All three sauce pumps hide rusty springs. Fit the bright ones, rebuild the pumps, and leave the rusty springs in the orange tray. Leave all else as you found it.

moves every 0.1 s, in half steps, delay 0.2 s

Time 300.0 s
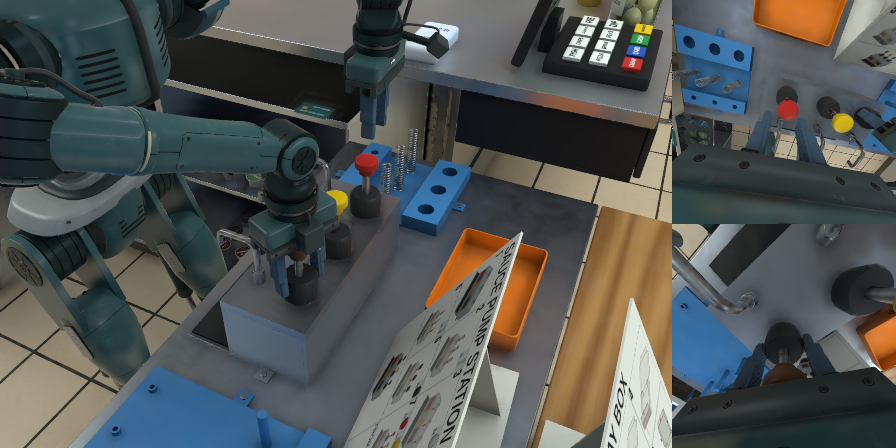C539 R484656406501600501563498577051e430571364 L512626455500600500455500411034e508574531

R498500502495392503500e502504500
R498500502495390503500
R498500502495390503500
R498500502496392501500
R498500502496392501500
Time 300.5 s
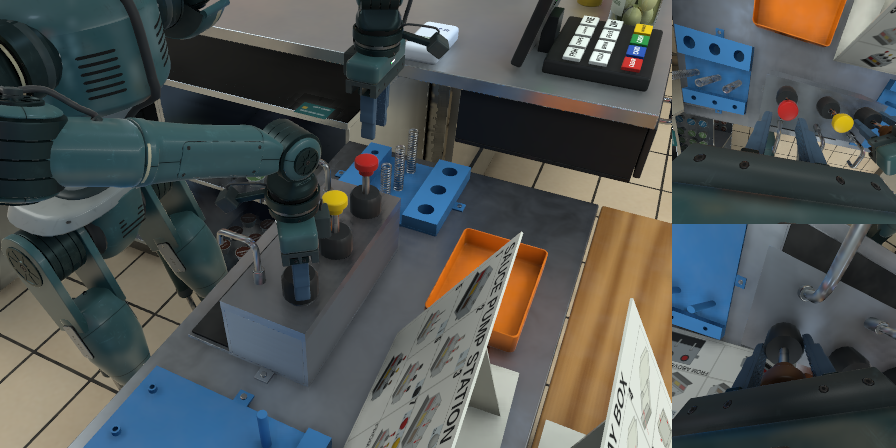C539 R484656406500600501465499594051e429574363 L512626455500600500455500411034e508574531

R498500502496390501500e502504500
R498500502498390502500
R498500502498392500500
R498500502498392500500 L500500500
R498500502498390502500e500502500
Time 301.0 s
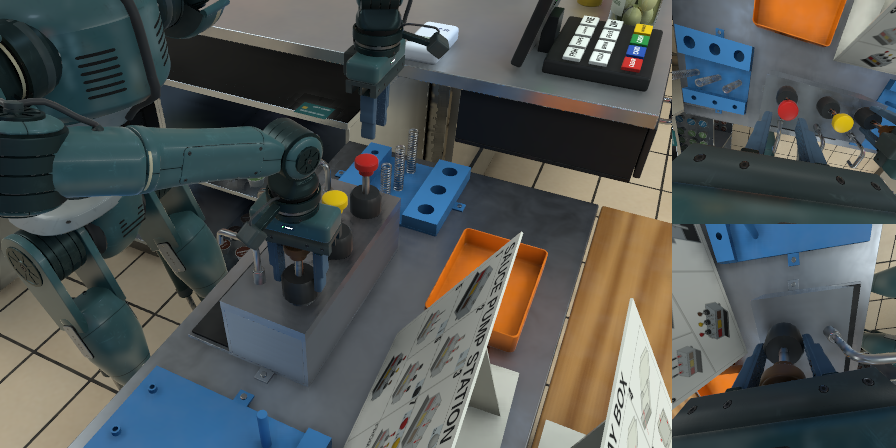C539 R484656406500600501404500527051e429576362 L512626455500600500455500411034e508574531

R498500502498390502500
R498500502498392502500
R498500502500392502500
R498500502499390504500e504502503
R498500502497390504500
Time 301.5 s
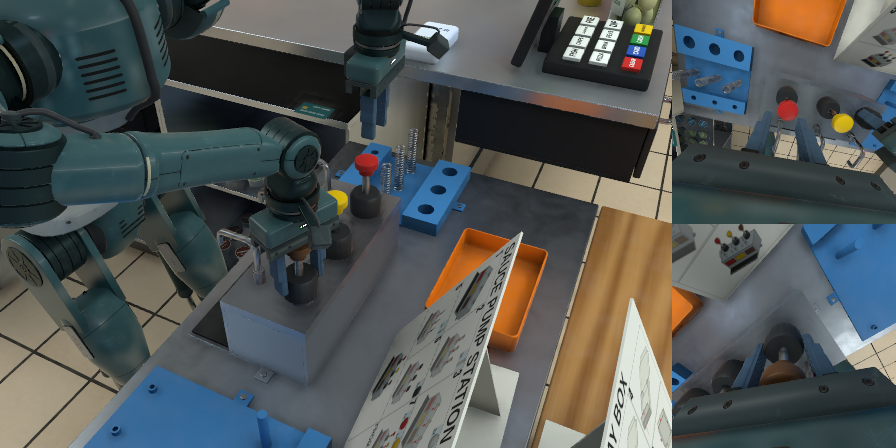C539 R484656406501600500436501423051e428579361 L512626455500600500455500411034e508574531

R498500502497398504500
R498500502498438502500
R498500502498478502500
hold
hold
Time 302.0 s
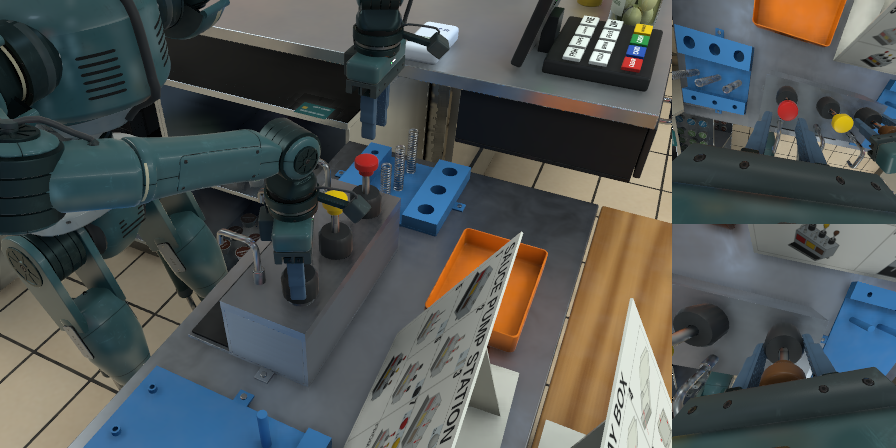C539 R484656406501600501501501400051e428580361 L512626455500600500455500411034e508574531

R498500502498524502510
R498500502498552502509
R500500502498580500500
R500500500498600500500e503488505
R500500498500608500500
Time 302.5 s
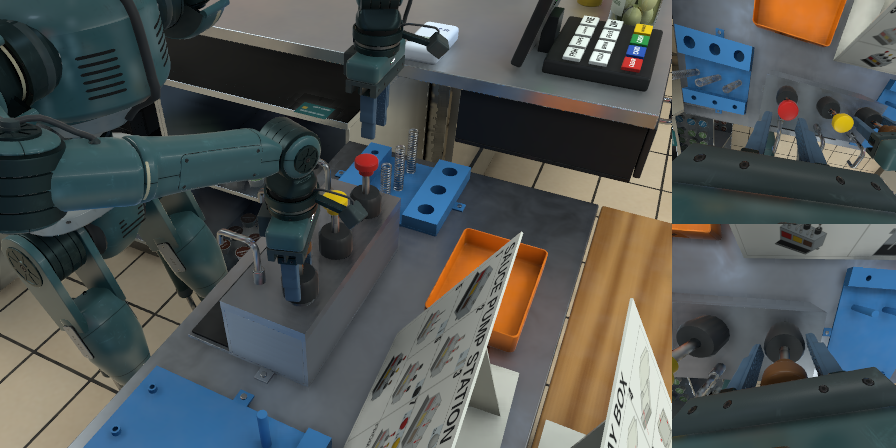C539 R484656406500600500466500406060e428579361 L512626455500600500455500411034e508574531

R502500498500608498500
R500502500500608498500e500490502
R500500500500608498500
R500498500500608498500
R500500500500608498500
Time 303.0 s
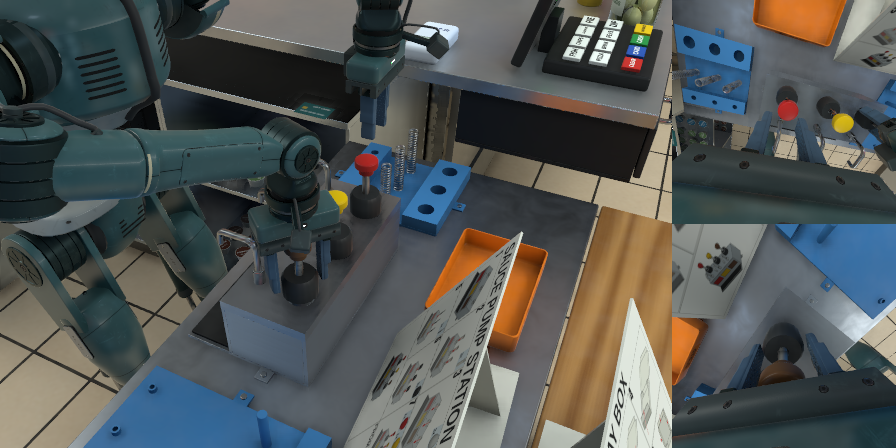C539 R484656406500600500404500472060e429577362 L512626455500600500455500411034e508574531

R500500500500608498500e500490502
R500500500502608498500
R500500500502610498500
R500500500500608500500e505490507
R500500500500608500500
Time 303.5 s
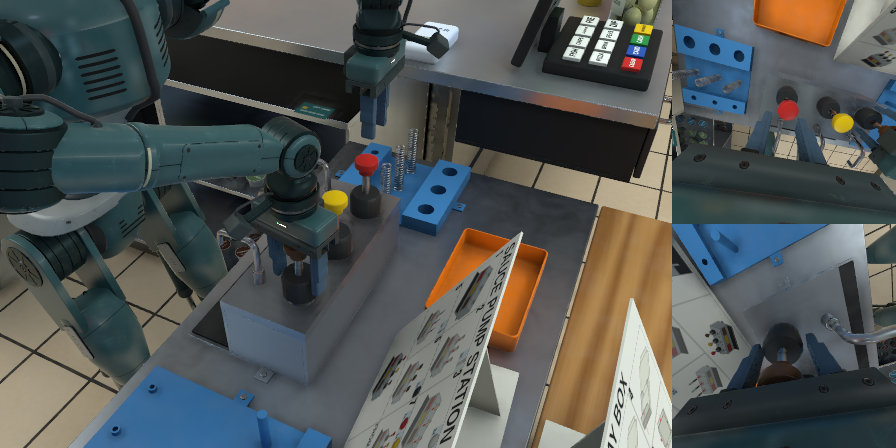C539 R484656406500600500427500569060e429575363 L512626455500600500455500411034e508574531

R500498500500610498500
R500500500500608498500e503486506
R500500500500608498500
R502500500500610498500
R500500500500608498500
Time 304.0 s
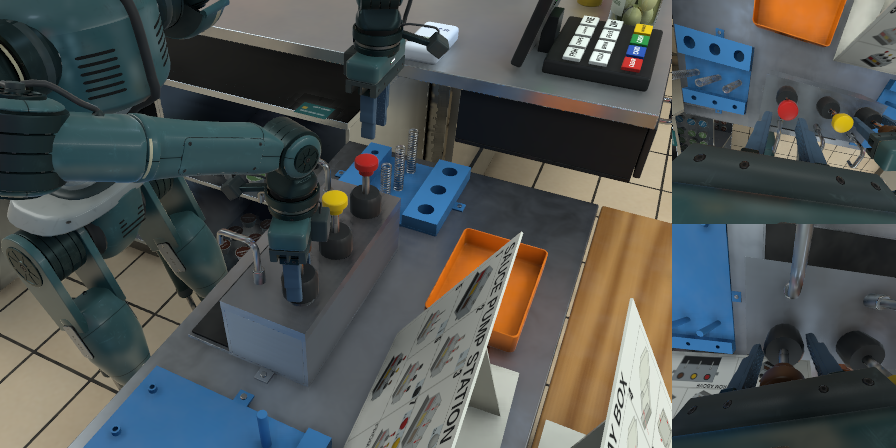C539 R484656406500600500523500597060e430572364 L512626455500600500455500411034e508574531

R500500500500608498500e503484508
R500500500500610498500
R500498500500610500500
R500500500502604498500
R500500500500586498500e501486506
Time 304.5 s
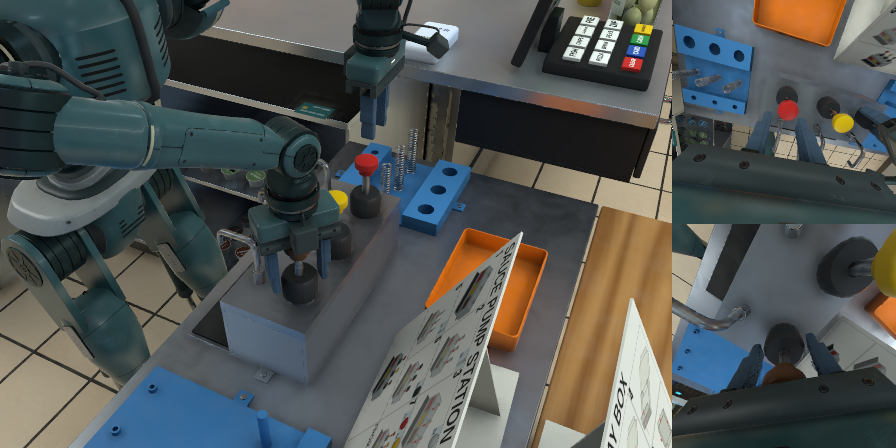C539 R484656406500600500598500519060e431568366 L512626455500600500455500411034e508574531

R500500500500558500482
R500500500500510500500
R500500500500462500500
R498500500500424502500
R498500500500400502500
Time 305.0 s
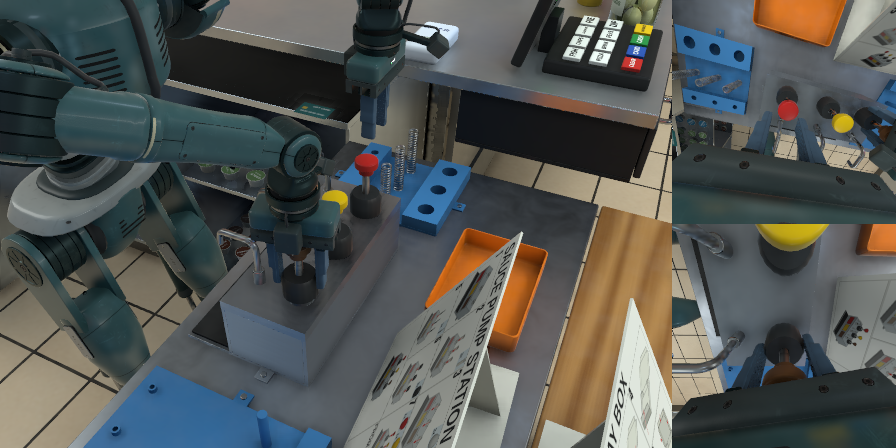C539 R484656406500600500599500488051e431567367 L512626455500600500455500411034e508574531

R498500500500392502500e497510494
R498500500499392504500
R498500500497392504500
R500500500497392504500
R500500500497390504500
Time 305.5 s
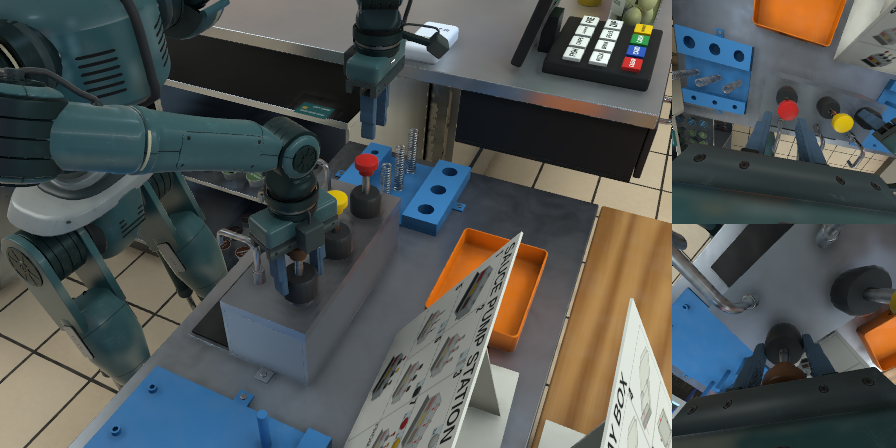C539 R484656406501600501572499570050e430570365 L512626455500600500455500411034e508574531

R500500500496390501500
R500500500496390501500e502504500
R500500502496392501500
R500500502496392501500
R500500502498390500500
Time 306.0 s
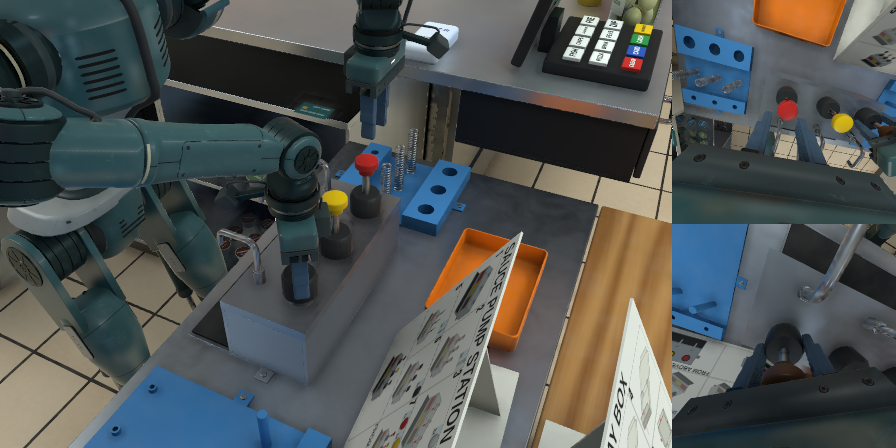C539 R484656406500600501475499597050e429574363 L512626455500600500455500411034e508574531

R500500502498390500500e498504498
R500500502498390500500
R499500504500390500500
R497500504500390500500
R497500504500392502500e498504498
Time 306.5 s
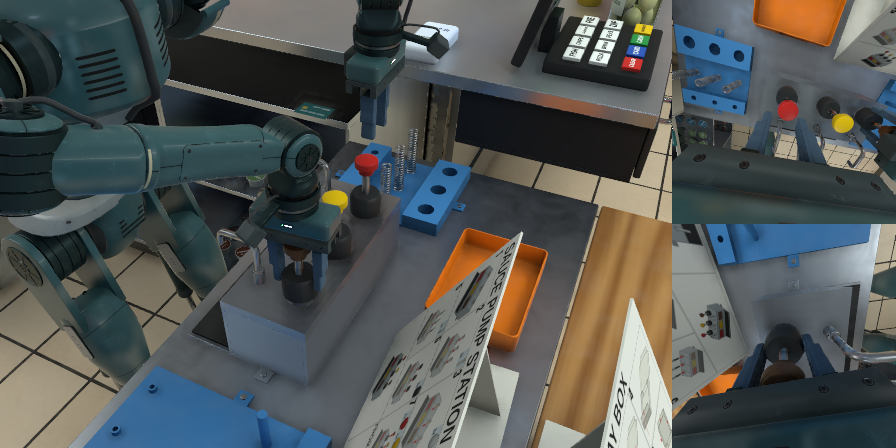C539 R484656406500600500404500527050e429576362 L512626455500600500455500411034e508574531

R497500504500390502500
R497498504500390502500
R497498504499392504500
R495496503497392504500e504502503
R495494503497390504500
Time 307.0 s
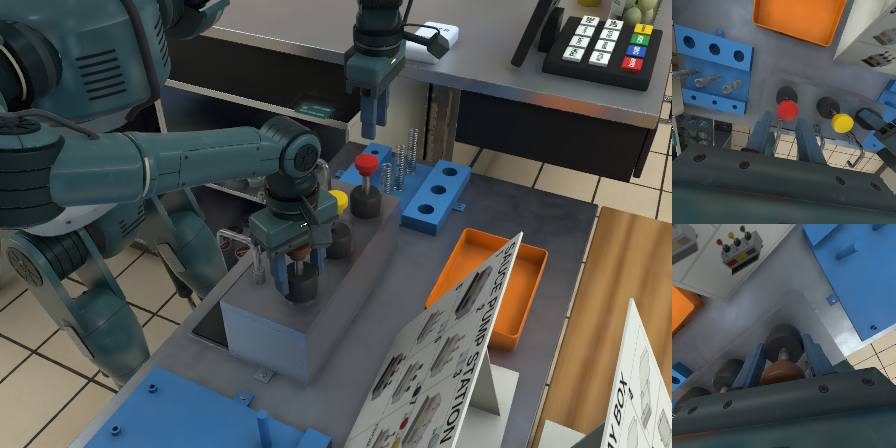C539 R485655406501600500428501430050e428578361 L512626455500600500455500411034e508574531

R498494502497390504500
R498496502500398502500e500500500
R500498500502438500500
R500498500500480500500
hold
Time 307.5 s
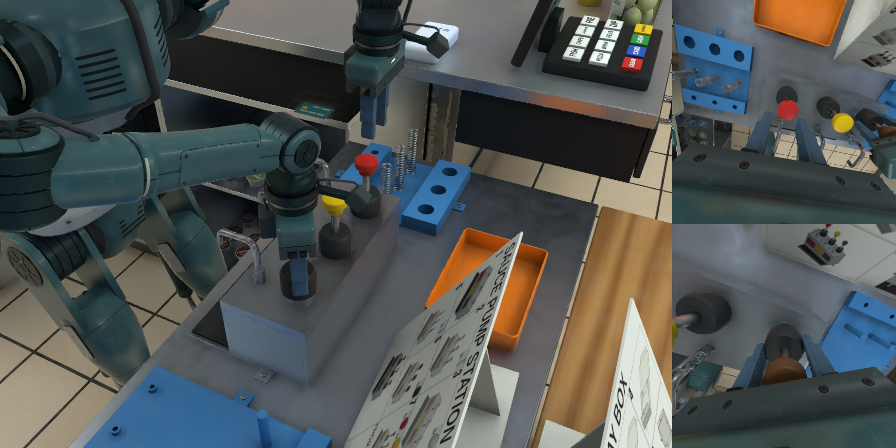C539 R484654406500600500518500402050e428579361 L512626455500600500455500411034e508574531

R500500500500500500500
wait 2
R500484500500502500500
R500466500500504500500
R500448502500508500500
R500438502500510500500
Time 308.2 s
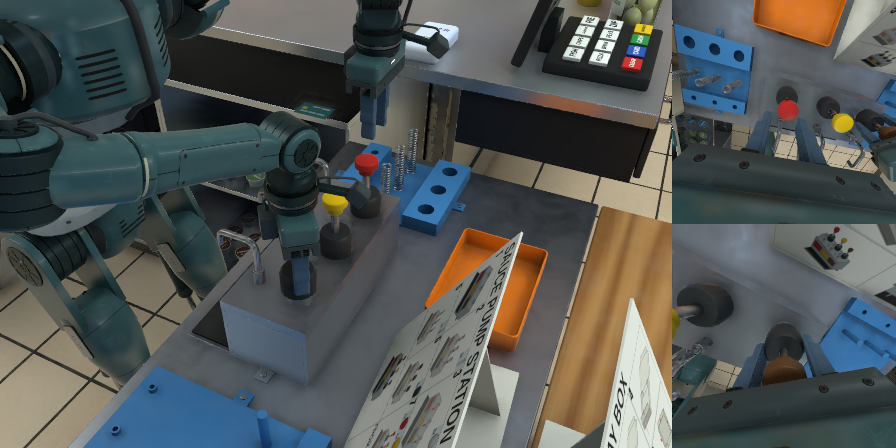C539 R484653406500600500521500402050e428578361 L512626455500600500455500411034e508574531

R500432500500508500500
R498432498500508500500 L498500498
R492440485500512500500 L490502484
R483448465500514500500e468476485 L480504467
R470464439500514502500e447482472 L466510441
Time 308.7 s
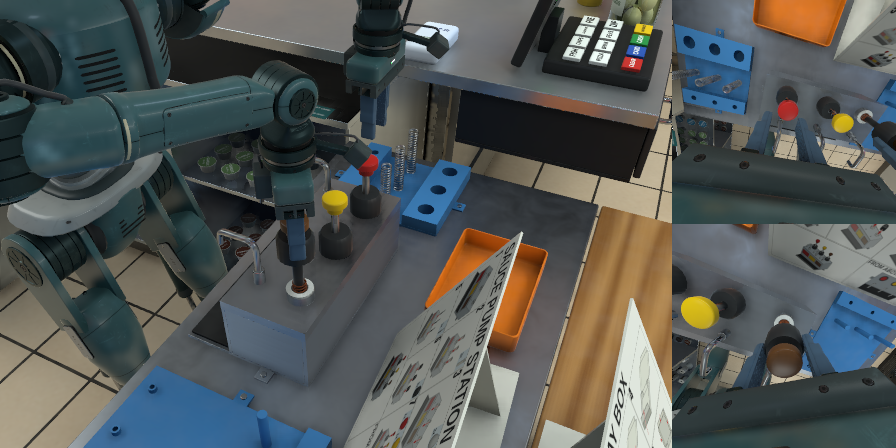C539 R484637406500600500513500401050e425571361 L512626455500600500455500411034e508574530

R459478418500516502500e434494465 L453512417
R453490407500516500500e425506461 L447514406
R453498405500514500500e420512463 L447514406
R455504407500514500500e426516469 L446518408
R454504409500514500500e429516476 L446522408
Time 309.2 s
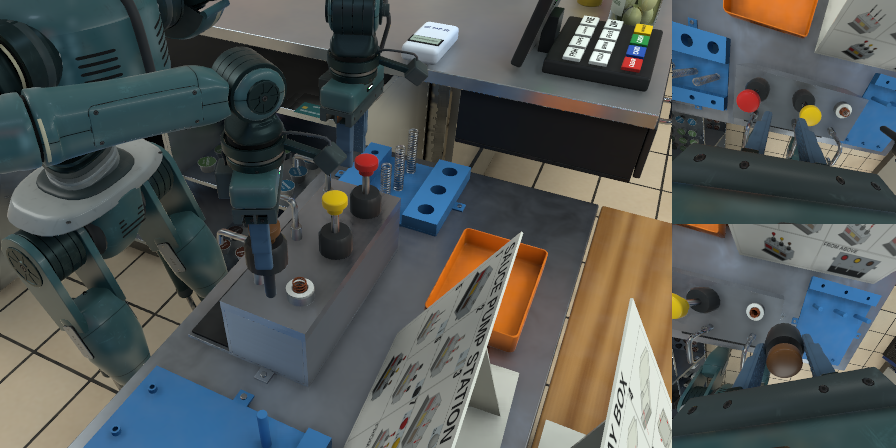C539 R475628388500600500498500400050e410568353 L502629437500600501455500411034e507574513

R459504418500512502500e440512483 L450532410
R465502431500510502500 L453544417
R476502452498508500500 L463558434
R486500472498506500500 L474564456
R494500487 L485554478
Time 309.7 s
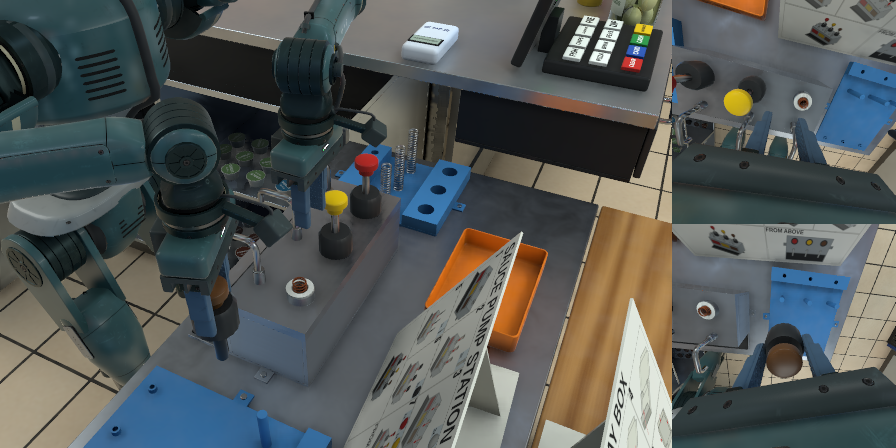C539 R463629364500600500486500401050e390573346 L487638411500600501455501411034e498581484

L495536491
L500516498
L500506500500498500500
R500498502
hold
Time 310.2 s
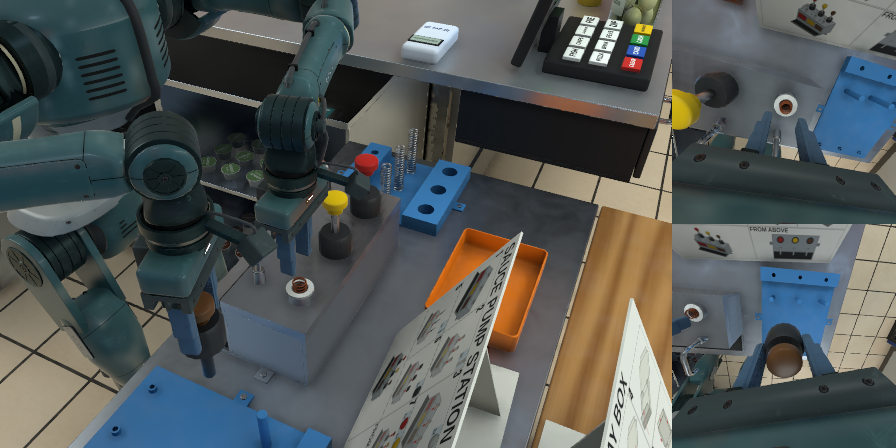C539 R462629361500600500484500401050e389573346 L484648406500600500455500411034e496586480

hold
hold
L502510498e498498498
L505522497
L505536497
L505544497
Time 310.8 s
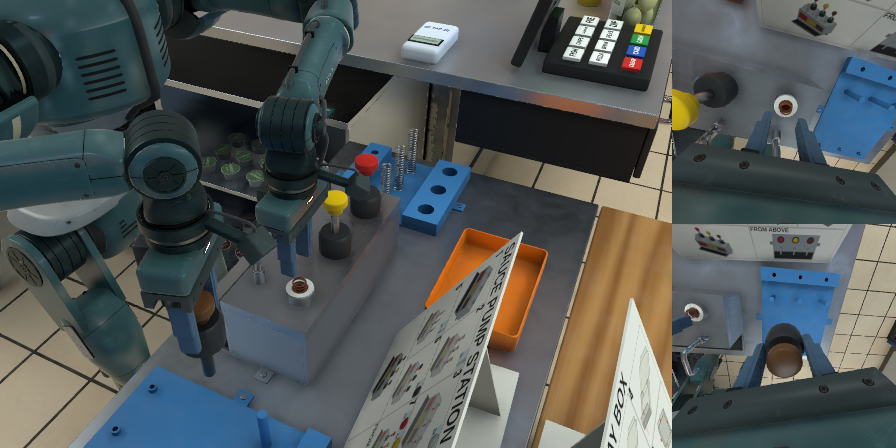C539 R462629361500600500484500401050e389573346 L484650406500600500455500411034e496586480

L502538498
L500524500
L498512500
hold
L500500500
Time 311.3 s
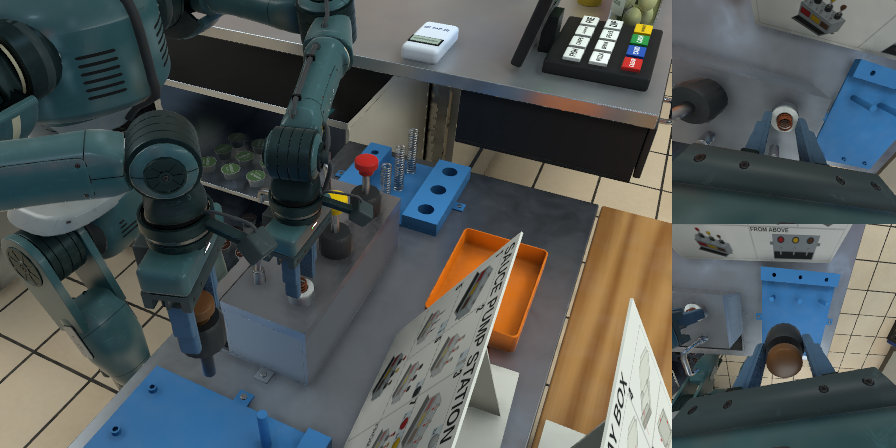C539 R462629361500600500484500401050e389573346 L485659405500600500455500411034e495591479

L500500502500500500497
hold
L500500500500500500497
hold
L500500500500500500497
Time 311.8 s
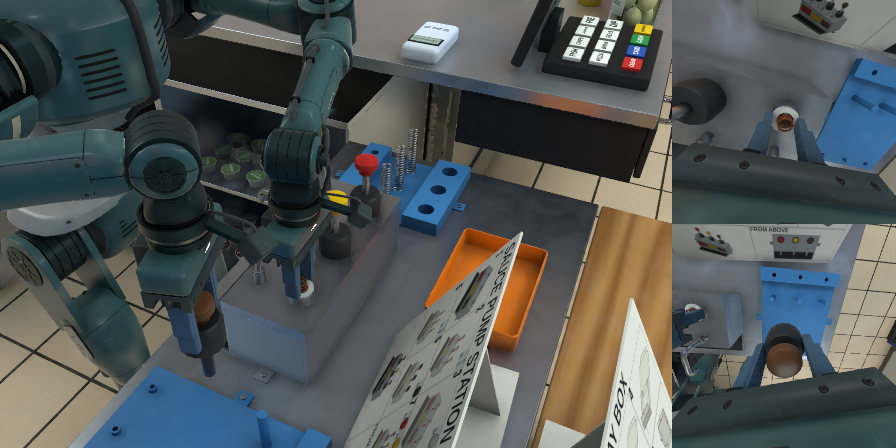C539 R462629361500600500484500401050e389573346 L485659405500600500455500411028e496591479

hold
L500498500500500500497
hold
L500500500500500500497
hold
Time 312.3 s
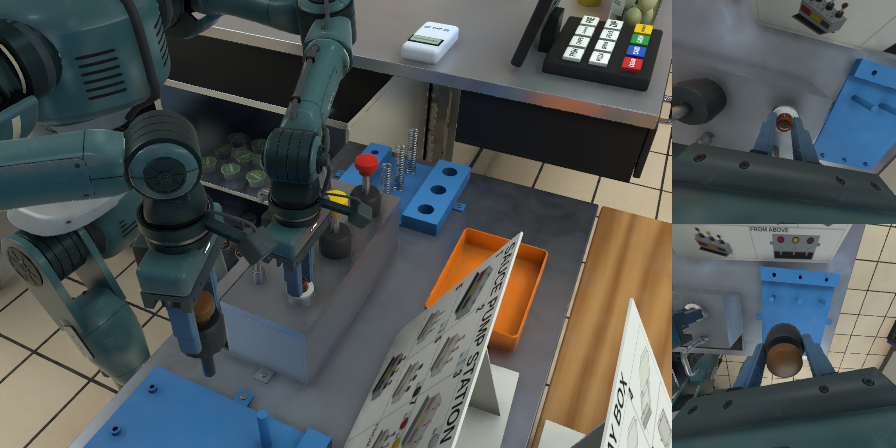C539 R462629361500600500484500401050e389573346 L485659405500600500455500411021e495591479

L500500500500500500497
hold
L500500500500500500497
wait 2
L500482500
L500462500
L500438500e501460504
L500420500
L500420500
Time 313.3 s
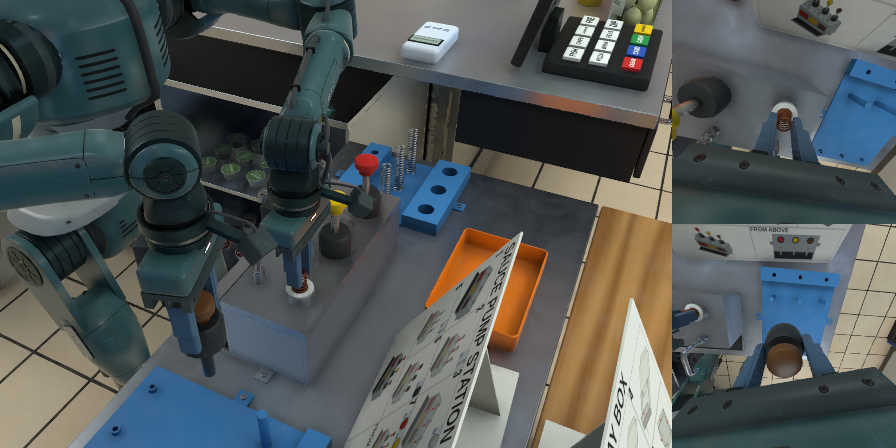C539 R462629361500600500484500401050e389573346 L485653405500600500455500411020e496589479

L500432502
L507454505498502500500
L519474509498502498500
L545494523497500492500
L572508536494498487500
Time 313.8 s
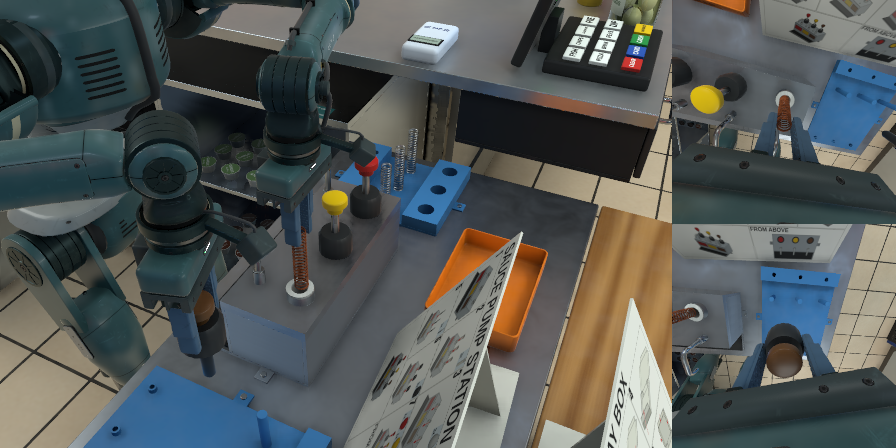C539 R462629361500600500484500401050e389573346 L486636406501600499455500411020e496579481

L588518547494500487500e532498561
L596524550494500487500e530500563
L596526548492500485500e527508564
L596528550492500485500e524512560
L596526550494498487500e519510555
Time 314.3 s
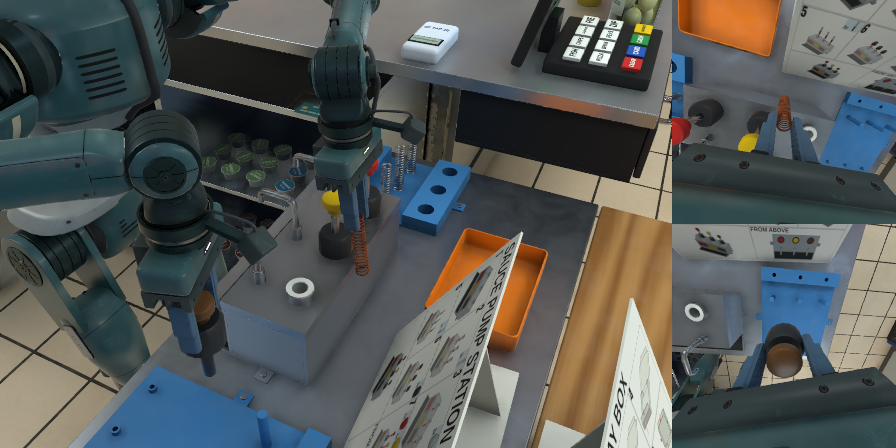C539 R462629361500600500484500401050e389573346 L510640418514599493455500411020e504579498

L596526550494498487500
L596528550494500485500
L596528552494500485500
L596526550494500485500
L596526550494500485500
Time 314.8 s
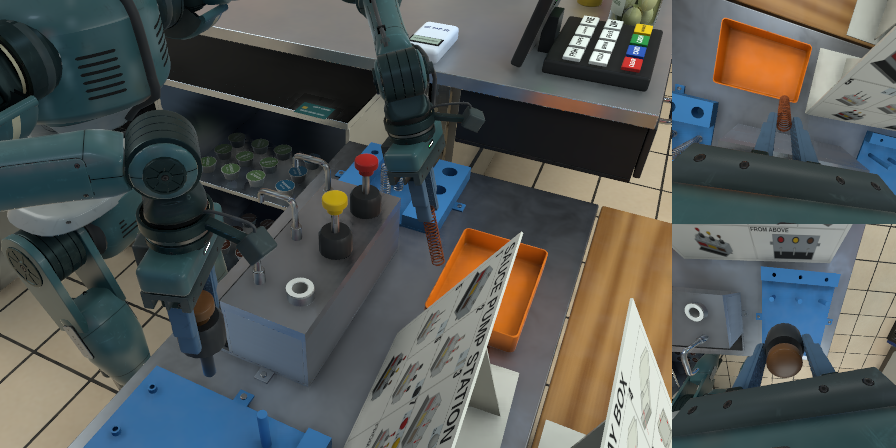C539 R462629361500600500484500401050e389573346 L537648432526596487455500411020e509584513

L596526552492500487500e504518541
L592526551492500487500e503518535
R500500500 L584522546494498487500e500514526
L569520538495498489500
L551514527497500492500
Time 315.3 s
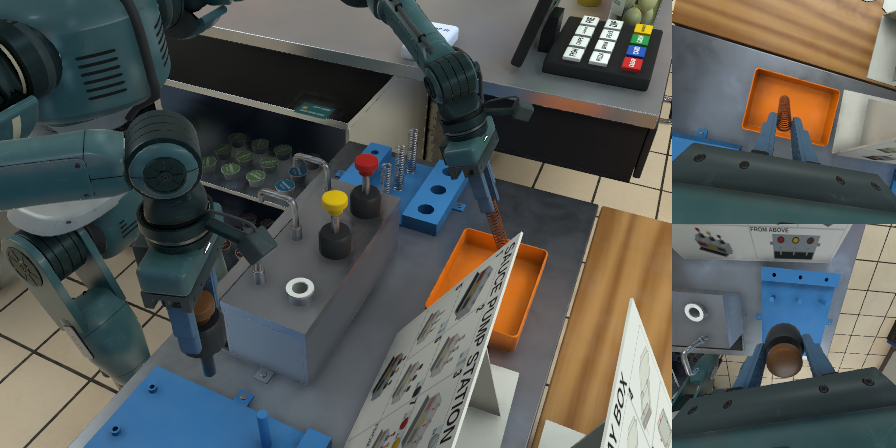C539 R462629361500600500484500401050e389573346 L563655445538591481455500411020e510589522

L530508516499500494500
L513502508
hold
hold
L500500500
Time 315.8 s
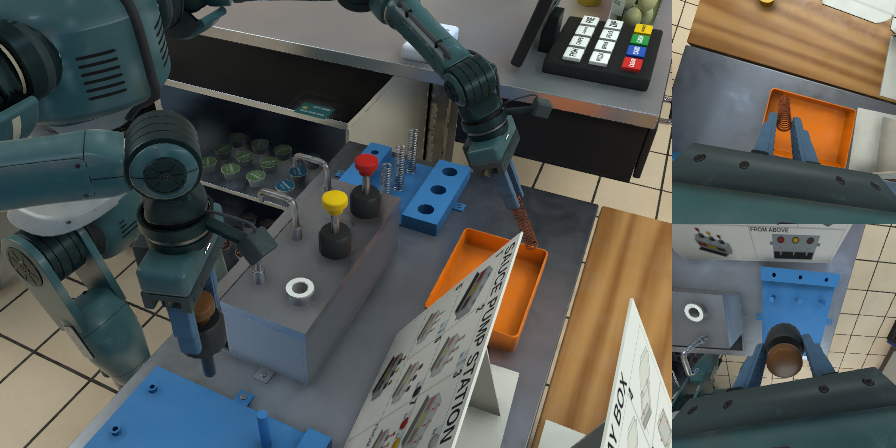C539 R462629361500600500484500401050e389573346 L571657449542588479455500411020e510591524

L500502500
L503516496498502500500
L503532494498506500500
L503552496
L500564498500502500500
L494556501502502502500
L487540506
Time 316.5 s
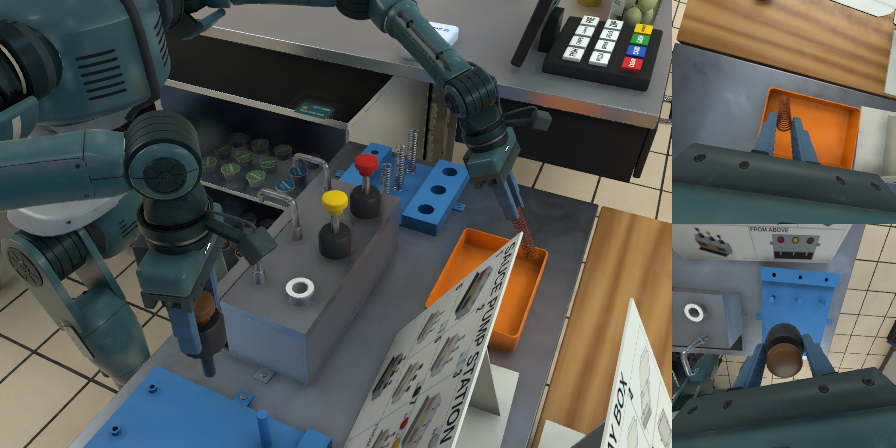C539 R462629361500600500484500401050e389573346 L571666448541588478453500412020e509597521

L476532515503500506500
L465534521507500511500
L465540519508500513500
L472546514508500513500e497512494
L478550511508500515500e497516481
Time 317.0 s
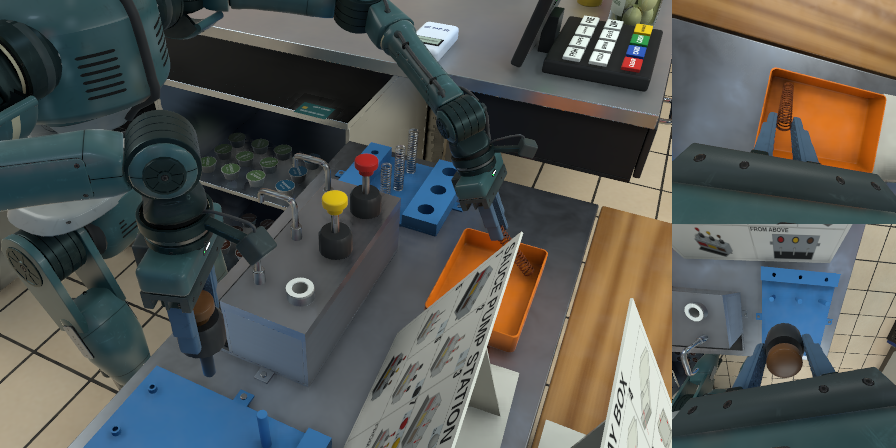C539 R462629361500600500484500401050e389573346 L565677452536591480452500412020e509601523

L485550508506500515500
L491540505505500511497
L496528501503500506510
L498514500
hold
